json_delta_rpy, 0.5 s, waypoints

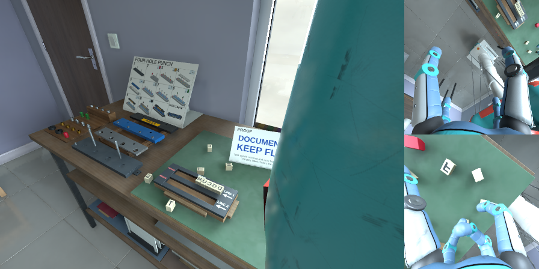R -5 -390 84, 1 2 -100, 30 95 2, 73, tips 0 -104 100, 22 0 123, 0 -17 79, -22 0 123. L 347 -67 478, 0 0 -100, 0 -100 0, 126, tips 0 73 123, 73 0 123, 0 -73 123, -73 0 123. Base. Head -60 32. Camera 120 -78 467, 42 -73 -53, -87 -50 0

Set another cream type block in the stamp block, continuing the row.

{"right": {"position": {"x": -20.2, "y": -3.9, "z": -3.5}, "rotation": {"roll": 4.9, "pitch": -1.3, "yaw": 59.5}, "thumb": {"thumb_x": 0.0, "thumb_y": -0.6, "thumb_z": 0.4}, "index": {"index_x": 0.1, "index_y": 0.0, "index_z": 0.0}, "middle": {"middle_x": 0.0, "middle_y": 0.2, "middle_z": 0.4}, "ring": {"ring_x": -0.1, "ring_y": 0.0, "ring_z": 0.0}}, "left": {"position": {"x": 0.2, "y": -0.1, "z": -0.1}}, "base": {"forward": -0.1, "left": 0.0, "turn_left": 0.0}}
